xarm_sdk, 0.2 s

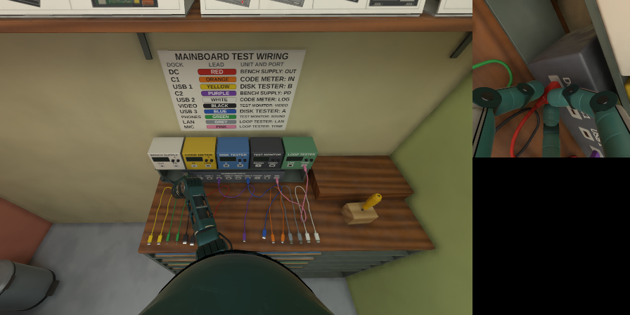R 603 229 59, 73 3 -69, 38 -85 37, 10, tips 0 -18 152, 4 2 146, -15 9 152. Base. Head 0 50. Camera 108 0 832, 64 0 -77, 0 -100 0
arm.set_servo_cartesian([603.4, 228.8, 59.2, 151.9, -39.0, 42.9])
arm.set_gripper_position(57)
arm.move_thumb(0.0, -18.1, 152.1)
arm.move_index(3.9, 2.2, 146.3)
arm.move_middle(-14.9, 8.6, 152.5)
base.move(0.0, 0.0, 0.0)
head.move(0.0, 50.0)

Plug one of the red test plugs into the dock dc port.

arm.set_servo_cartesian([597.4, 228.9, 59.1, 151.9, -39.1, 42.9])
arm.set_gripper_position(79)
arm.move_thumb(0.0, -18.7, 152.1)
arm.move_index(9.9, 5.2, 149.3)
arm.move_middle(-15.9, 9.6, 152.5)
base.move(0.2, 0.0, 0.0)
head.move(0.0, 49.9)
